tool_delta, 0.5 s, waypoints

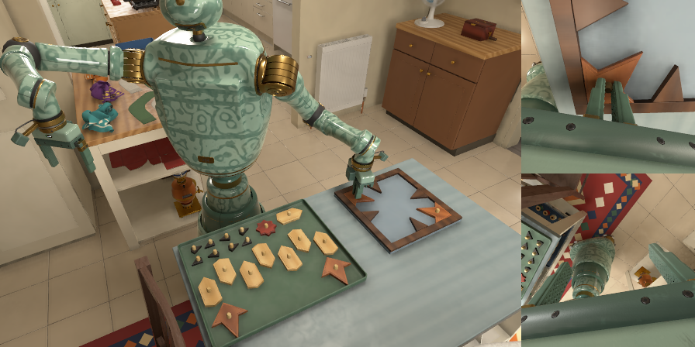R -537 549 739, 0 100 0, -97 0 26, 110. L 298 834 890, 1 100 0, 17 0 -98, 11. Base. Camera 1670, -3 63 77, 100 5 0

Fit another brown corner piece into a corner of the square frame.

R500500500500500500500 L499502487500500500513 B500500500
